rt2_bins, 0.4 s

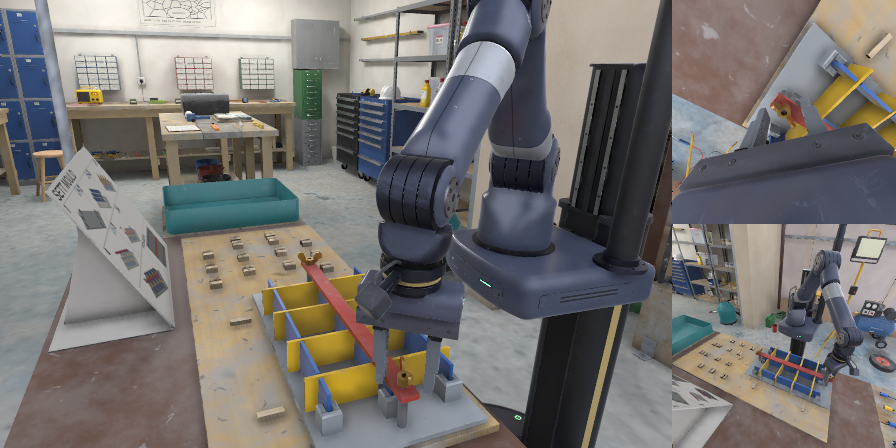R 460 345 94, 0 -1 -100, 83 -56 0, 46. Base. Camera 664 751 434, -26 -91 -32, -96 28 1

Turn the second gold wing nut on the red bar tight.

0 125 129 136 129 127 129 149 128 128 128
